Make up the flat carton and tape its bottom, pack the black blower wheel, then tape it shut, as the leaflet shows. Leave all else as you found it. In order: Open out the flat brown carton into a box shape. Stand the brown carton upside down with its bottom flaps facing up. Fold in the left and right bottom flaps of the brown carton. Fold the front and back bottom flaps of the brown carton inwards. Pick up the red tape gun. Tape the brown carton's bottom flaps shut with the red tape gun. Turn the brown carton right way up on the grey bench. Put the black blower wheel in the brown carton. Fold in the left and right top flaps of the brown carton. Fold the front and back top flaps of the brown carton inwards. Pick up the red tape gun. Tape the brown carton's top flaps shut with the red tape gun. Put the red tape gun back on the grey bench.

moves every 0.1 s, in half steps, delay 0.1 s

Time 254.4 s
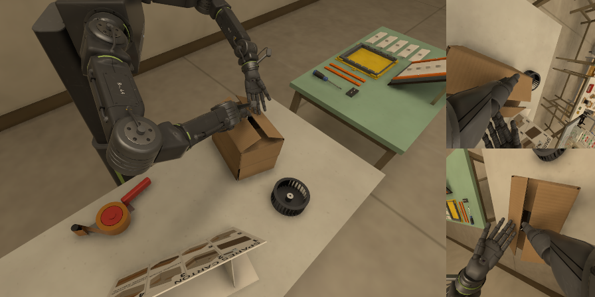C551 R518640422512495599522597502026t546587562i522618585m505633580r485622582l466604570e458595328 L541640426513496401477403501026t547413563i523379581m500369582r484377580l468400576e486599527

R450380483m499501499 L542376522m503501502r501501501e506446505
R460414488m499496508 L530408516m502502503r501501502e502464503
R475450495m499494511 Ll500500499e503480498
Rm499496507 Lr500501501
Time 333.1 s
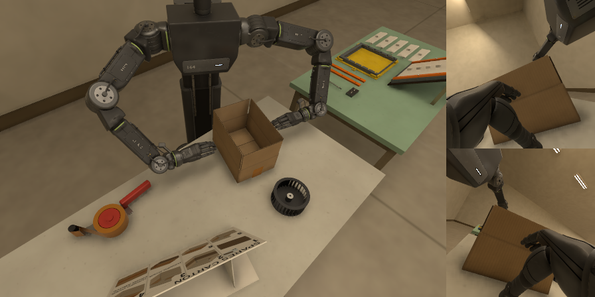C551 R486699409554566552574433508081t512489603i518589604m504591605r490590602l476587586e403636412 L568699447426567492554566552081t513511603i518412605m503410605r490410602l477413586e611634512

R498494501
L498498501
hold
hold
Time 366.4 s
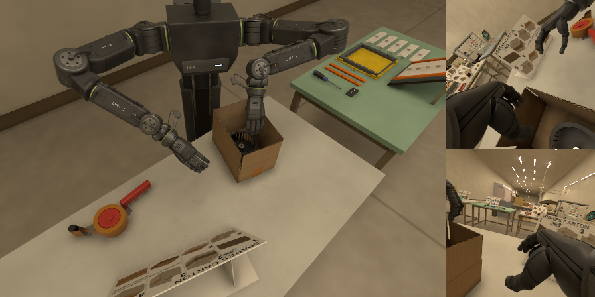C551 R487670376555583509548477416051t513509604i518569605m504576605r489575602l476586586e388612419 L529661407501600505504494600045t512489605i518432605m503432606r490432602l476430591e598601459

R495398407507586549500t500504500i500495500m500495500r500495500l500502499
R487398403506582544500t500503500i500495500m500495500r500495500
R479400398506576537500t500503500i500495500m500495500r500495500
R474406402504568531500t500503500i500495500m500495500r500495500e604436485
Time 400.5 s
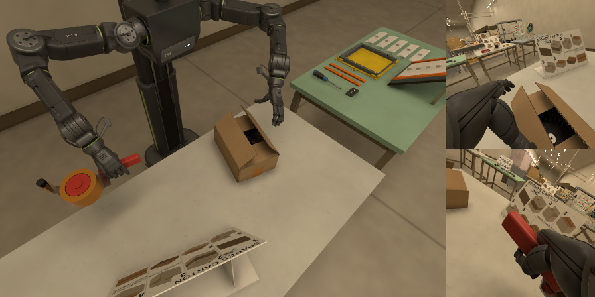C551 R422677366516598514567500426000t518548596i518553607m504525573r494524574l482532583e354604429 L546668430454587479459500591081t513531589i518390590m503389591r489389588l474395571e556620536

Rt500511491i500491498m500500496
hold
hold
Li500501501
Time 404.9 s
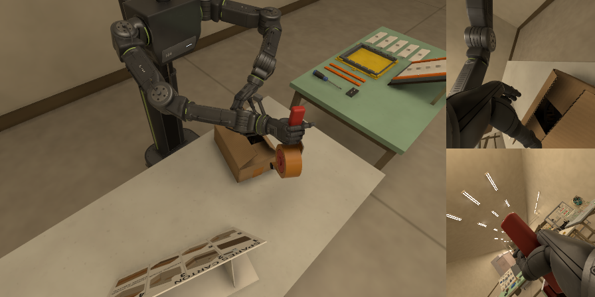C551 R565622372599485505500469405000t518548590i521551607m504524571r494522572l483531577e453641419 L527669433516591461592500539081t513508604i518413605m503413606r490413602l477414587e554621529

Rl502500499
Rt500516489i497498499m501502497r499501497l502497495 L498498504
R497494507500500500500t500517489i497492497m501500495r499498493l503494492
R496494505t501517488
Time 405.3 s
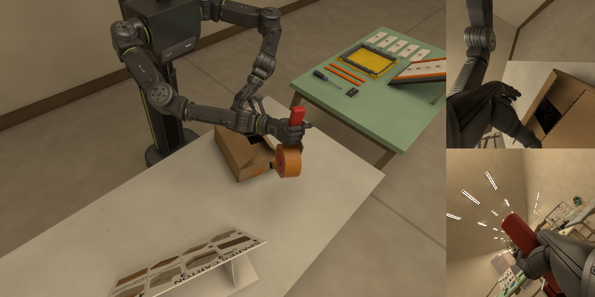C551 R565622372599485505500469405000t518550590i520554607m504525572r493523572l483530575e453641419 L527669433516591461592500539081t513508604i518413605m503413606r490413602l477414587e554621529

Rt502519482i499487497l503496495
Rt502520481
Rl503497497
Rt502519481i498486496
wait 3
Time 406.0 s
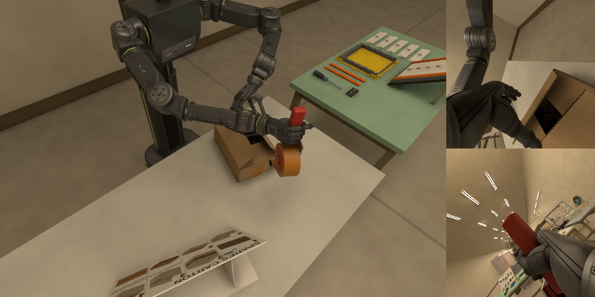C551 R565622372599485505500470405000t517552590i519555607m504525572r493522571l483529574e453641419 L527669433516591461592500539081t513508604i518413605m503413606r490413602l477414587e554621529

hold
hold
R495494506
hold
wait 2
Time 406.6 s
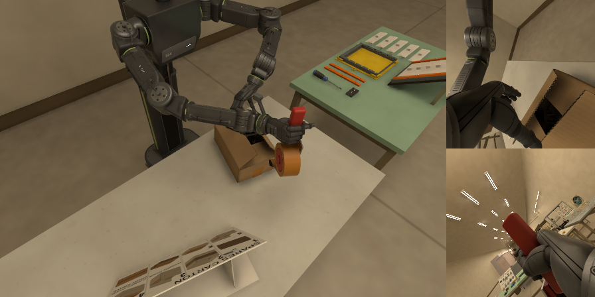C551 R565622372599485505500470405000t517552590i519555607m504525572r493522571l483528574e453641419 L527669433516591461592500539081t513508604i518413605m503413606r490413602l477414587e554621529

hold
R490530517497490502500 L498518504
R486562529495480503500 L499538503
R483592538493472505500 L499554503
R482600541493470505500 L498558501
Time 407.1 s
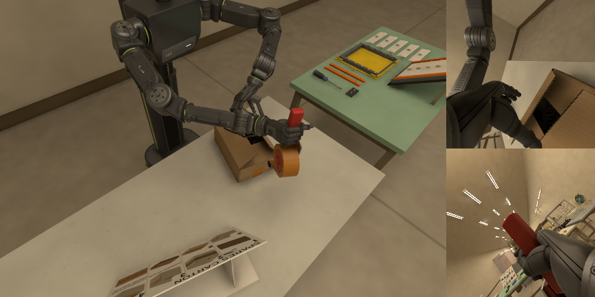C551 R564626374599486509504469405000t517552590i519555607m504525572r493522571l483528574e451643419 L527671433516591461592500539081t513508604i518413605m503413606r490413602l477414587e554622529

R482604544492468506500 L497560502
R480596542492470506500 L498560504e494532495
R483574538493476505500 L498560504e493530493
R484550533 L498558504
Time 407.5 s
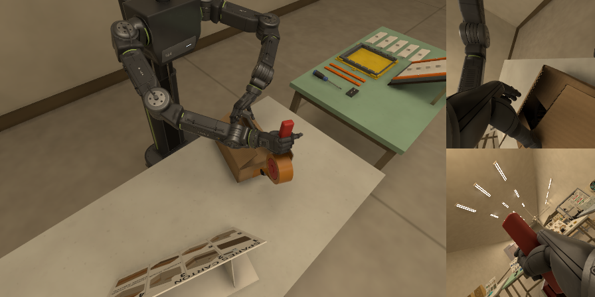C551 R562643380596488525520466408000t517552590i519555607m504525572r493522571l483528574e448646418 L527681433516591461592500539081t513508604i518413605m503413606r490413602l477414587e553628529

R488530528 L497560502
R488520525498498501500 L497560502
R488514525500504500500 L498560504i500502501
R487512531503512501500e478534503 L499554503t503497501
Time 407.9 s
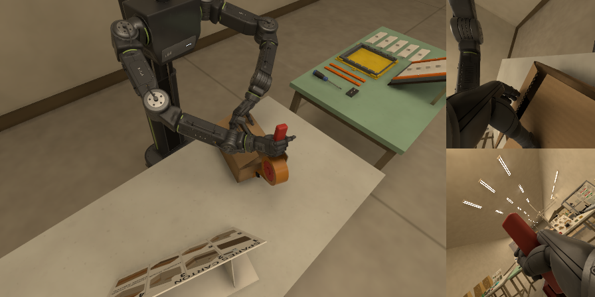C551 R560650384594489531526465410000t517552590i519555607m504525572r493522571l483528574e446648418 L527690433516591461592500539081t510510603i517412605m503413606r490413602l477414587e552632528

R484508540510528500500 L499544503t505496502
R479502548516542499500
R479500541517540500500i499487496 L500524500t504493502i502503501m500502500
R487502523514528503500i498489497 L500522500t505493502i503504501m500503500
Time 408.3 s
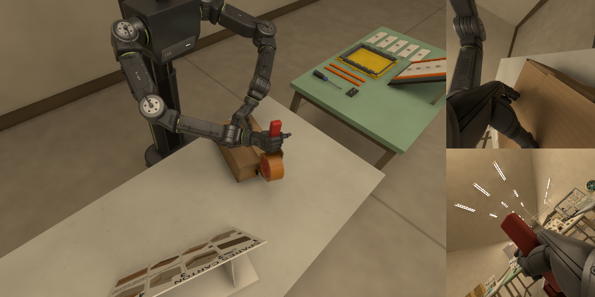C551 R557652390597487519514468406000t517552590i519554607m504525572r493522571l483530575e441657420 L527695433516590460592501539081t508507604i515413605m503413606r490413602l477414587e552636528

Rl503494494 Lt505492502i503505502
R499504503m501500495 Lt505494502
Lt505495502i503504501
Lt505497502
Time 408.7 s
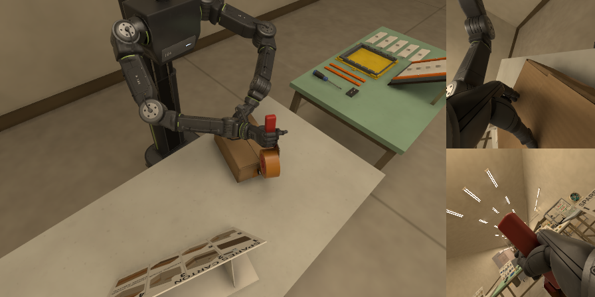C551 R556652392599486508503470405000t516551590i517554607m504525571r492523572l483532577e440662423 L527695433515590460592502539079t508505604i514413605m503416605r490413602l477414587e552637528

Li503503501m500499500
R499496503508498504500 Lt505498501
R495482513503488508500
R491468526497476509500 Lt505499501i503501501m500499500
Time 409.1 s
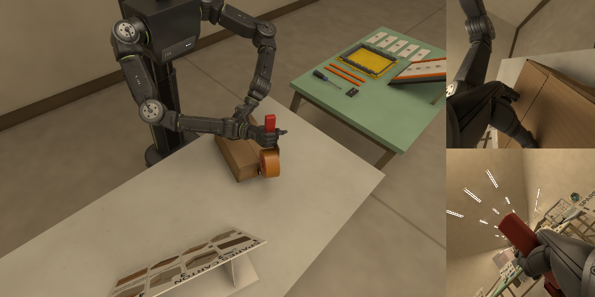C551 R556651393599486508503470405000t516551590i517554607m504525571r492523572l483532577e440663423 L527695433515590460592502539080t508507604i514414605m503415606r490413602l477414587e552637528

R486458533492468510500
R484456537490468510500 Lt505499501
R482456541487476506500 Lm500499500
R480460542487486502500 Lt505500501
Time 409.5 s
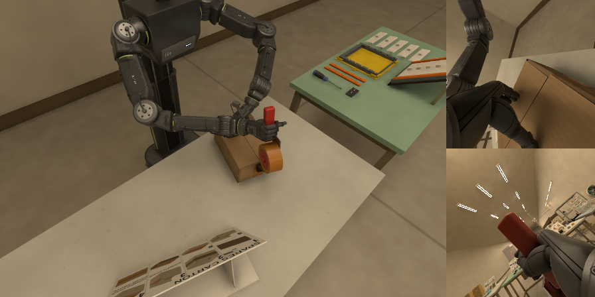C551 R554646398597490523518463409000t516551590i517554607m504525571r492523571l483532577e435660420 L527695433515590460592502539080t508506604i514413605m503415606r490413602l477414587e552637528

R478468546484494499500
R479478551483498497500 Li504501501
R477490555484500494500
R475498556483502492500e482512502 Lt505497501i504503501m500501500
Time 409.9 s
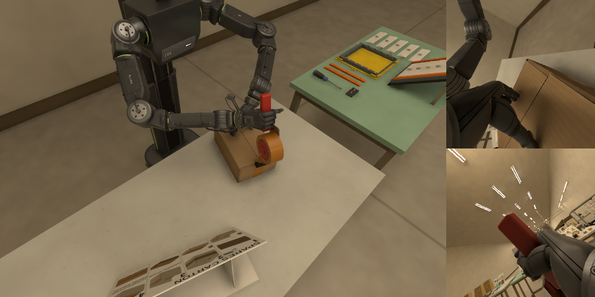C551 R551640406595491531523451416000t516551590i517554607m504525571r492523571l483532577e431659417 L527695433515590460592502539081t508506604i514413605m503414606r490413602l477414587e552637528

R475506559486502493500e482516505 Lt505498501
R473512557487500495500e482518505 Lt505499501i504503501
R475514559488500493500i499490497e481520508 Li504503501m500499500
R475514559489500495500e482520510 Lt505500501
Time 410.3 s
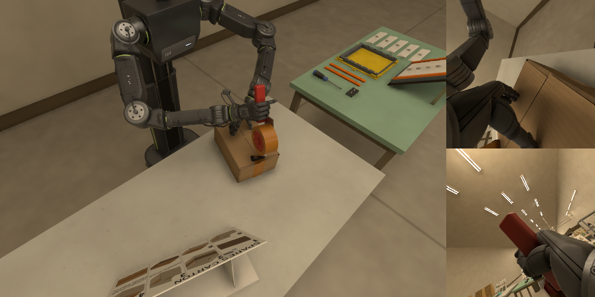C551 R547639416595491531520442421000t516551590i517554607m504525571r493522571l483530576e428661418 L527695433515590460592502539081t508506604i514412604m503415606r490413602l477414587e552637528

R475516559492500496500e483520511 Li504502501
R475516559492498496500m501500495
R473516560492498496500i499491497
R476514553493498497500
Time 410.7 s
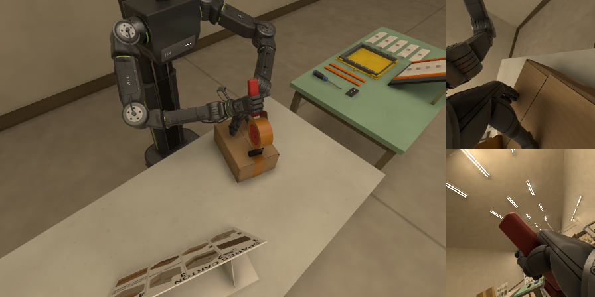C551 R542641425595490531518435426000t516552590i517554607m504525571r493522571l483531576e425664419 L527695433515590460592502539081t508506604i514412604m503414606r490413602l477414587e551637528

R483512536 Lt505500500
hold
hold
Lt505500501
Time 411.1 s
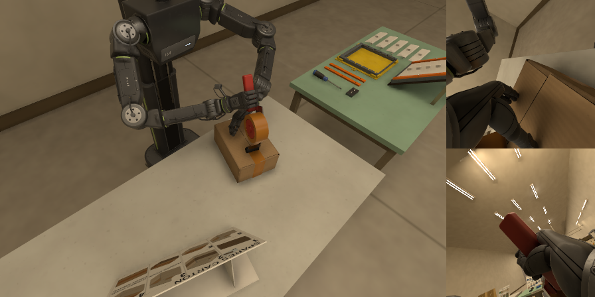C551 R539642432594490532517431429000t517552589i516554606m504525571r493522571l483531576e423666420 L527695433515590460592502539081t508507604i514412604m503414606r490413602l477414587e551637528

R500506500
Ri499492498
hold
Li502502501
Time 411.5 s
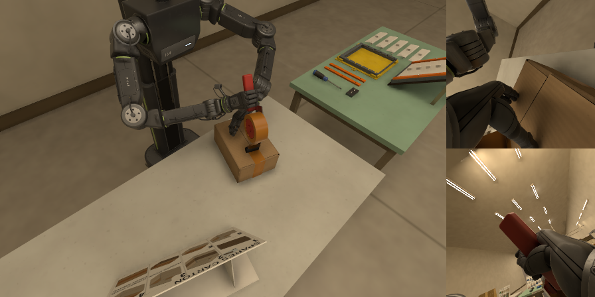C551 R539642432594490532517431429000t517552589i516554606m504525571r493522571l483531576e423666420 L527695433515590460592502539081t508507604i514412604m503414606r490413602l477414587e551637528

R498508501504500499500 L504498502t505501500
R496510508503500498500 L512470511t505502500i502501501m500499500r500499500e511472512
R494512516502500499500 L537450526t505503500i503500501m501498500l500499500e519462528
R493512522502498499500 L570440542i503500501e524464546
R492512524502498499500 L598454552
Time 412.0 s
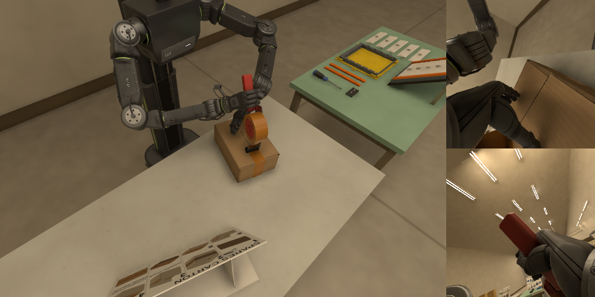C551 R539642433594490532516430430000t517552589i515554606m504525572r493522571l483531576e422667421 L529692434516591461592501539081t512508604i516413605m503413606r490412602l477414587e553634530

R492512524501498497500 L621474553
R491512526501500497500 L630488549
R491512526501500497500 L633498545
R487514531501500497500 L610500519e498504497
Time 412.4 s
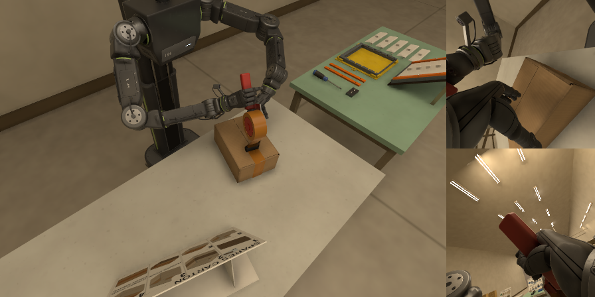C551 R538643437594490533516428433000t517552589i515554606m504525572r493523571l483531576e422668421 L546686442516591461592500539081t512509604i517414605m504412606r490412602l476413586e556633538

R484516540501500497500 L579500485
R478518549498498497500 L545498450
R474520554497498495500e494516516 L520498426
R473522557495498496500e494518516 L494500417
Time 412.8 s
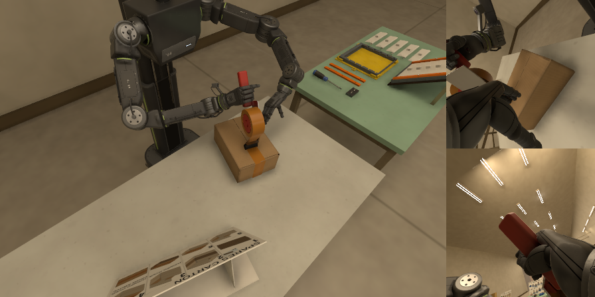C551 R536645443594490533514425436000t517552589i515554606m504525572r493523571l483531576e421670423 L562686442516591461592501539081t512509604i517414605m504412606r490412602l476413586e555633535

R473524560497500495500e495518518 L469500419
R472522562497498495500 L451498425
R474520564498498497500 L438498431
R474518564498498497500 L436500437
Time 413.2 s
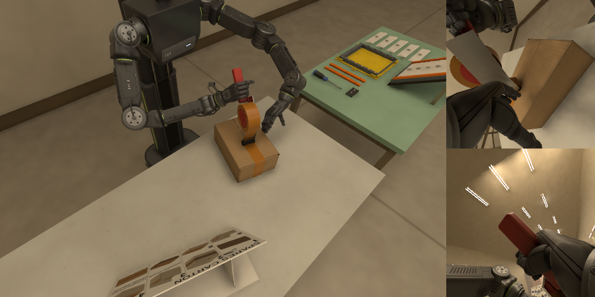C551 R532648451594489534512420441000t517552589i515554606m504525571r492523571l483531577e419672425 L559686430516591462592500539081t512509604i517414605m504412606r490412602l476413586e549634521

R474518564501500497500 L437502446
R474516564501500497500 L440506458
R474516564503498498500 L444508468
R474516564502498499500 L444510475
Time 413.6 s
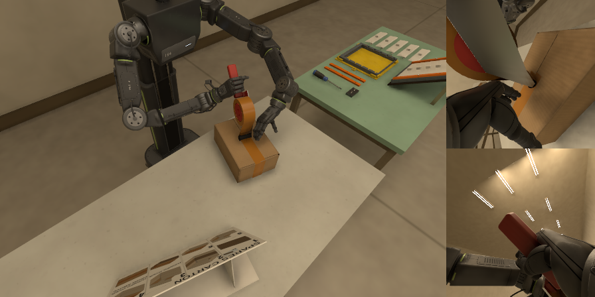C551 R527650461593489534510417446000t517552589i515554606m504525571r492523571l483531577e418675428 L550687420516591462592500539081t512509604i517414605m504412606r490412602l476413586e544634514

R474516564502498496500 L445510477e485502481
R474516564503498498500 L447512478e485502481
R474514564503498498500 L452512479e484502480
R474512564504498499500 L460516484
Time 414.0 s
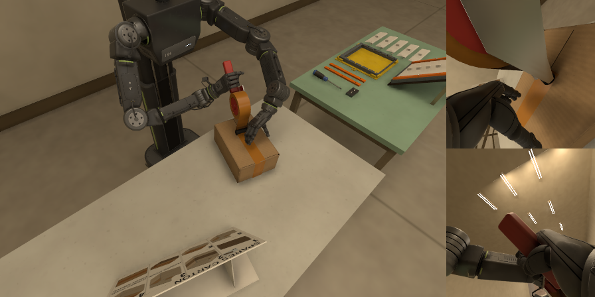C551 R524651470593489535509415449000t517552589i515554606m504525571r492523571l483531577e417678431 L542688416516591461592500539081t512509604i517414605m504412606r490412602l476413586e542635511

R472510565504498499500e500522532 L470520489
R472508565e499524534 L481524494
R472508565507500500500e499524537 L489526498
R473508567 L496526501
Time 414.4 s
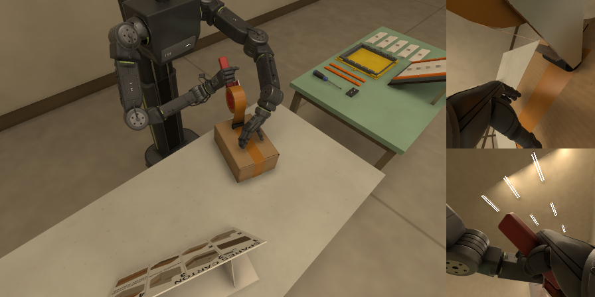C551 R519653481593489536508413451000t517552589i515554606m504525571r492523571l483532577e416681435 L536692413516591462592500539081t512509604i517414605m504412606r490412602l476413586e540636509

R473508567507500500500 L498524501
R473508567497498495500 L499522503
R474508564480498489500 L499522503
R475514559470498484500
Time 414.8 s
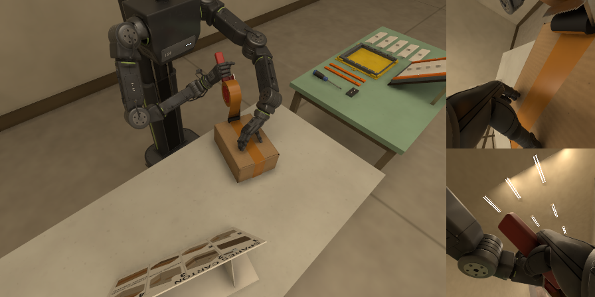C551 R515653491593489535507412453000t517552589i515554606m504525571r492523571l483531577e415685440 L535695413516591461592501539081t512509604i516413605m504412606r490412602l476413586e539638508

R477522552467498484500 L499520498t502500500
R482536541472498488500 Lt503500500
R488546528i500490498l503498497 Lt504500500i504499500
R493542514489498495500
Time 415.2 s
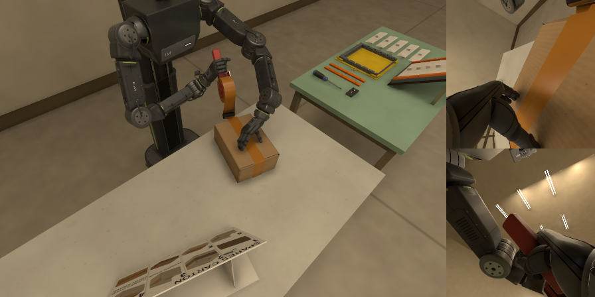C551 R511656500592487538500405468000t517553589i515555606m504525572r493521570l483528574e417685441 L535695414516590460592501539081t510510603i514412604m504412606r490412602l476413586e539639508

R496528505 Lt505499501i505499500
Ri500489497 Li505500500
Rl504498497 Lt506499501
Li506500500
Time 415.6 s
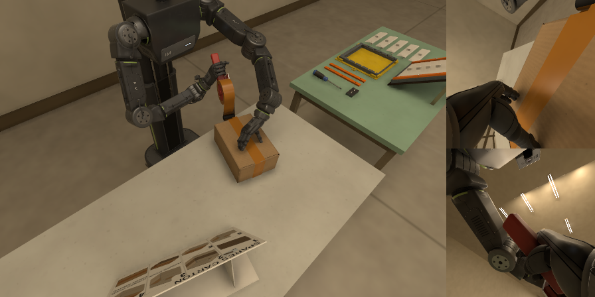C551 R510662502591486538498404471000t517553589i515556606m504525572r493521570l483528574e417685441 L535695414516590460592501539081t510509603i514412604m504412606r490412602l476413586e539639508

Lt506499500
Lt506499500i507499500
R499498498496500501500 Lt507498501
R502500496 Lt507498501i507499500
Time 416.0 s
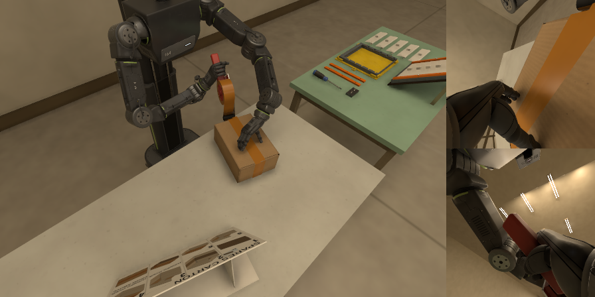C551 R510662502591486539498404471000t517553589i515555606m504525572r493521570l483528574e417685441 L535695413515590460592502539081t511510603i515413605m504412606r490412602l476413586e538639508

R503500493 Li508500500
R504502492 Li508500500
Re507496493 Lt507498501i509500500
hold
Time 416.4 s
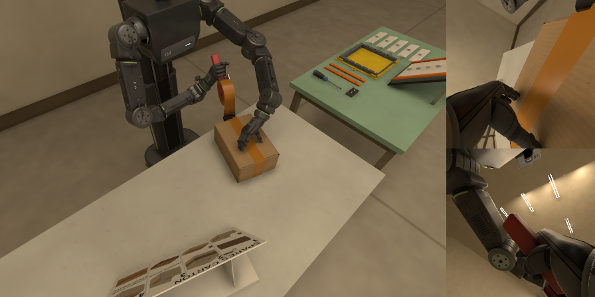C551 R511662501591487539498404472000t517553589i515555606m504525572r493521570l483528574e417685441 L535695413516590460592502539081t512510603i516413605m504412606r490412602l476413586e538639508

hold
Lt507497501
Lt507497500i509500499
R501498497
R507502493 Li509500499
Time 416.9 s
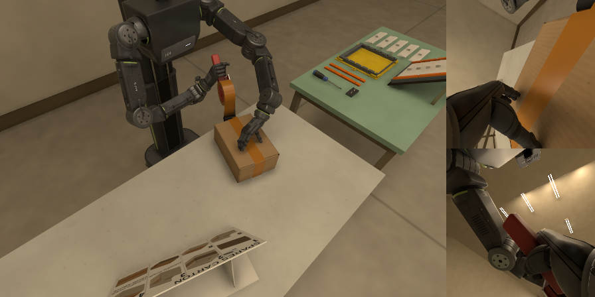C551 R511662501591487539498404472000t517553589i515555606m504525572r493521570l483528574e418685440 L535695413516590460592502540081t512510603i517412605m504412606r490412602l476413586e539639508

R511506488494500499500 Lt509496501i509499499
R511508488488500496500 Lt508496501i509499499
R506506491481500494500 Li509499499
R502504496474500491500 L497522502t509496501i509499499
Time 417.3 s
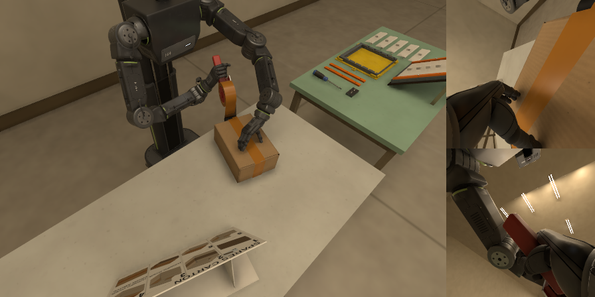C551 R512663500591487539498404472000t517553589i515555606m504525572r493521570l483528574e419684440 L536695413516590460592501540081t512510603i517412604m504412606r490412602l476413586e539639508

R501502497472500490500 Li509499499
R501500497 Li510498499
R501500497485500496500l503500499
Rl503499498 Li510498498
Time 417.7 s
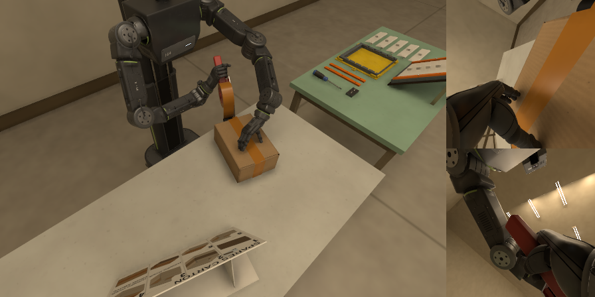C551 R512664500591487540493402483000t517553589i515556606m505526572r493520570l484526573e420683437 L536695413516590460592501540081t513509603i517411604m504412606r490412602l476413586e539639508

Rl503498496 Lt508497500
R499498496l503497495 Li510498498
Lt508497500
R497500495488494501500 Lt506497500
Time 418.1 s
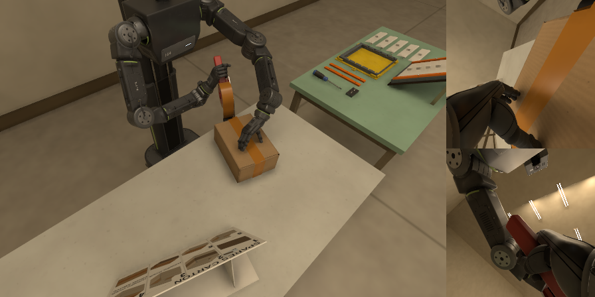C551 R513664500591487540493401485000t517553589i515556606m505526573r493520570l484525571e420683437 L536695413516590460592501540081t513509603i518411604m504412606r490412602l476413586e539639508

R491504497481486501500 Lt503497500i509498498
R483506497475478502500 Lt501496500
R481508496471472503500 Lt504497501
R485506496473476504500l503499498 Lt504497501i510498498
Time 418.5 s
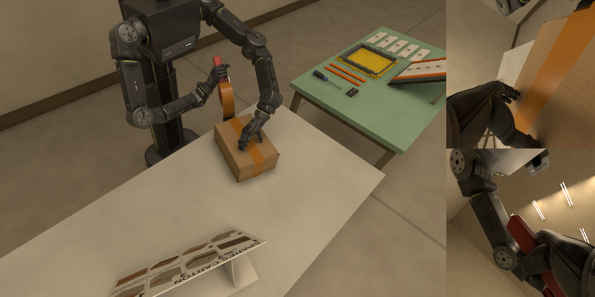C551 R511665501589490545494401489000t517553589i515556606m505526573r493520570l484524570e420680434 L536695413516590460592502540081t511509602i518410604m504412606r490412602l476413586e539639508

R489504495 Lt505497501
Li510498498
Lt503497501i510498498
Rl503498496 Lt505497501i510498498
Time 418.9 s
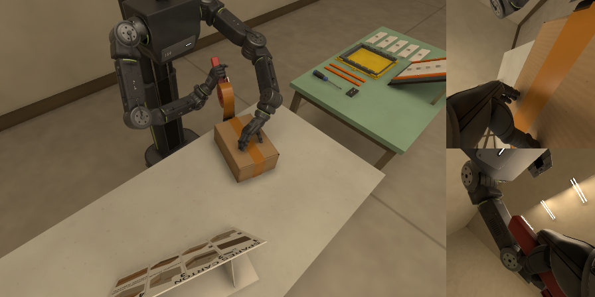C551 R509666501584496554497400496000t518554588i514557606m505526573r494520571l484524570e420676429 L536695413515590460592502540081t511508602i518410604m504412606r490412602l476413586e539639508

Rl503498495 Lt503497501i510498498
R499500496491498497500 Lt505497501i510498498
R501500494485498496500 Lt503497501
R502504496480498492500 Lt505498501
R502516496480498492500 Lt503497501
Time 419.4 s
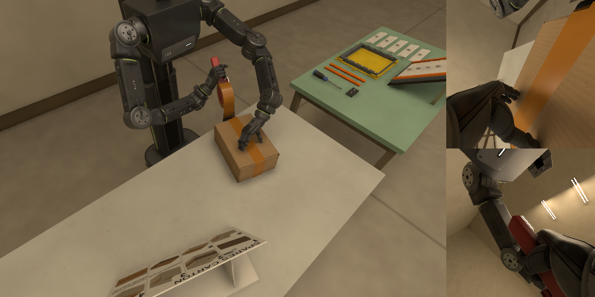C551 R509666501584496554497400497000t518554588i514557606m505526573r494520571l484523569e420676429 L536695413515590460592502540081t511508602i518410604m504412606r490412602l476413586e539639508

R503528498481498494500 Lt505498501i510498498
R505538497485498496500e518492498 Lt503497501
R505540497e519494499 Lt505497501i511497498
R502530496488498496500e515494497 Lt504497501
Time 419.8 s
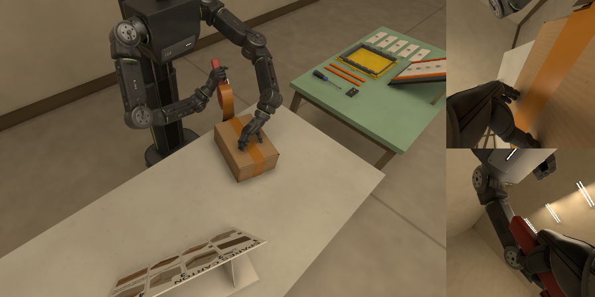C551 R510669501584497555495400503000t519554588i513557606m505525573r493521571l485523568e422675428 L536695413515590460592502540081t511508603i518410604m504412606r490412602l476413586e539639508

Re509494496
R499506496491498497500 Lt501497501
Lt505497501
Lt504497500
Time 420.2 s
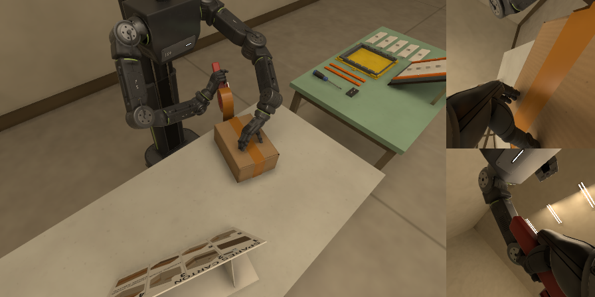C551 R510673501584497555494400504000t519554588i513557606m505525573r493521571l485523568e423676429 L536695413515590460592502540081t511508603i518410604m504412606r490412602l476413586e539639508

Lt505497500
R503490486498498501500 Lt504497500
R508476473509498506500 Lt505497501
R512462460518498509500
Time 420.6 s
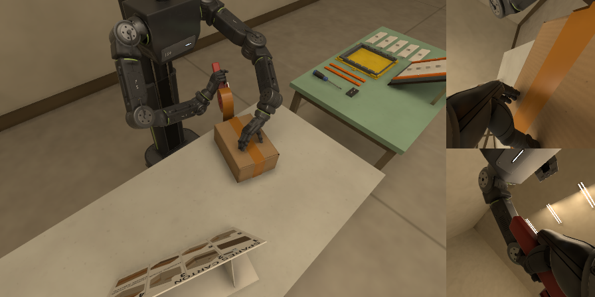C551 R510673501584497555494400504000t519554588i513557606m505525573r493521571l485523568e423676429 L536695413515590460592502540081t511508602i518410604m504412606r490412602l476413586e538639508

R514454454525498512500 Li511498498
R515452451528500512500e495488486
R517452450531500513500e497490488
R513462459524500510500e498492489
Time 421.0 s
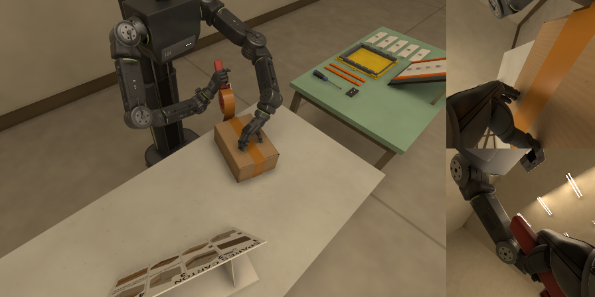C551 R513667495584495555502401488000t519554588i513557606m505525573r493521571l485523568e421675428 L536695413515590460592502540081t511508602i518410604m504412606r490412602l476413586e539639508

R508476473e500494493 Li510498499
Re502496496
hold
Li510499499
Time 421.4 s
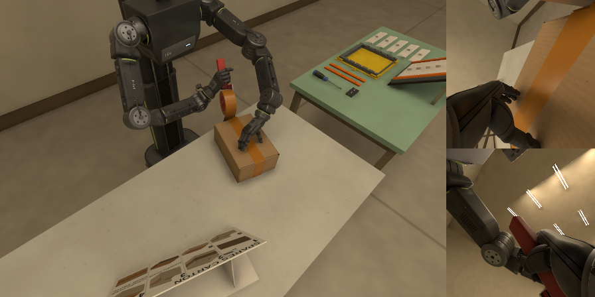C551 R515662490584492554506403476000t519554588i513557606m505525573r493521571l484523568e420674427 L536695413515590460592502540081t511508602i518409604m504412606r490412602l476413586e539639508

hold
R499492498500498500500 L494510502t503499500i510498498m500499499r500498500l500499499
R497462499517498508500 L497474502
R496428501532500515500 L503436508m500499500
R497402495532500515500e488508511 L524408525t502499501l500501501e536444528
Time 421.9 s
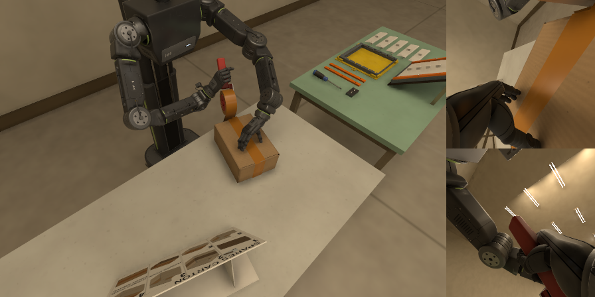C551 R515661490584491553508404473000t519554588i513557606m505525573r493521571l484523568e420675427 L536694413515591461592502540081t512508602i520409604m504411605r489410602l476413586e539639508

R497394485525500512500e492498498 L548398545t499503501i498499500e545440544
R490396468517500508500e485482481 L569404562t500504501i494500500e545446552
R479404451513500505500e475474471 L581412566t500503500i493500500l500499500e542456554
R468410439511500505500e462464463 L586414565t499501500i494501500e536460553
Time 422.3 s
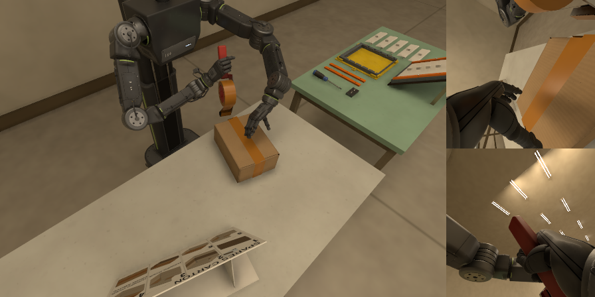C551 R514645487585489552515411457000t519554588i513557606m505525573r493521571l484523568e418676428 L542680418517591461592500539081t513509604i524410604m504411605r489410602l476413587e546630514

R463420438509500503500e460462462 L579420562e530464547
R469442458e469470473 L555442545t499500500i498500500
Re485484486 L529468529
hold
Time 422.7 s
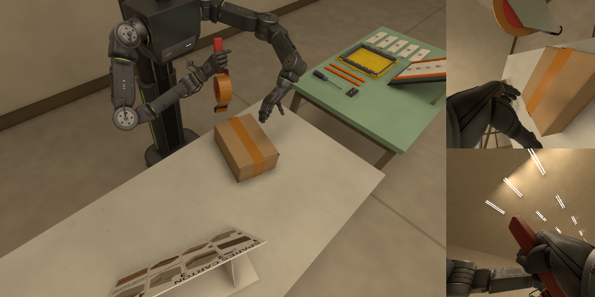C551 R509631477585487551517415451000t519554588i513557606m505525573r493521571l484523568e411670422 L555667428517591461592500539081t513510603i518411604m504411605r489410602l477413587e551624523

hold
hold
hold
hold
hold
